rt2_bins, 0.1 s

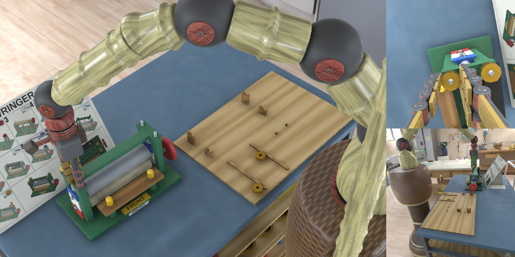R 610 412 1049, 1 0 -100, 97 -23 1, 27. Base. Camera -245 782 2110, 52 -47 -71, -70 -71 -4

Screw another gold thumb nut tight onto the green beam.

0 128 128 128 128 128 127 183 128 128 128
